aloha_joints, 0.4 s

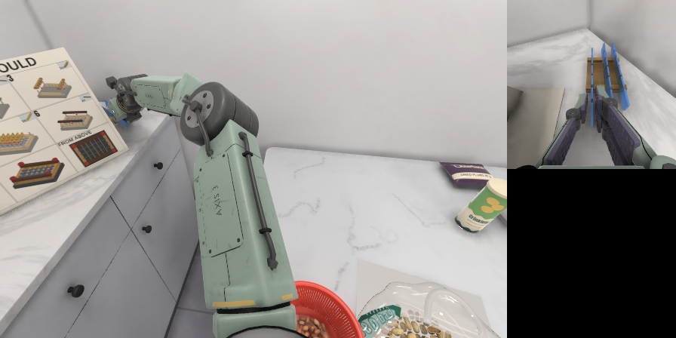R joints -14 113 -127 55 -43 24 -7, 867 560 38, 40 68 -61, 86 -51 -1, 12. Torso joints 615. Base. Head 9 43. Camera 238 12 450, 73 11 -68, 15 -99 0
[-0.251, 1.964, -2.223, 0.956, -0.744, 0.423, -0.131, 0.10, 0.615, 0.000, 0.000, 0.000, 0.149, 0.746]

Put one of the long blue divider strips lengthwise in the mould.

[-0.342, 1.890, -2.147, 0.713, -0.803, 0.691, -0.175, 0.10, 0.615, 0.000, 0.000, 0.000, 0.149, 0.746]
